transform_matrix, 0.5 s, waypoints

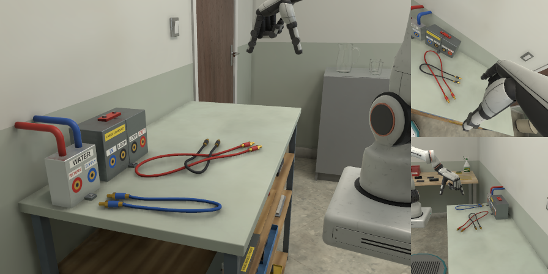R 451 -255 333, 0 0 -100, 100 0 0, 97, tips 21 -16 175, 22 143 178, 9 62 106, -14 57 94, -30 55 85. Base. Camera 82 892 442, 45 -83 -32, -88 -47 -2
matrix: 0.000 1.000 -0.001 0.451 1.000 0.000 0.000 -0.255 0.000 -0.001 -1.000 0.333; gripper: 0.097; thumb: 0.021 -0.016 0.175; index: 0.022 0.143 0.178; middle: 0.009 0.062 0.106; ring: -0.014 0.057 0.094; little: -0.030 0.055 0.085
base: 0.000 0.000 0.000

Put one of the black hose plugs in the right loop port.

matrix: 0.215 0.977 -0.010 0.460 0.977 -0.215 -0.002 -0.248 -0.004 -0.009 -1.000 0.314; gripper: 0.072; thumb: 0.022 0.003 0.177; index: 0.022 0.128 0.178; ring: -0.015 0.057 0.094; little: -0.030 0.055 0.084
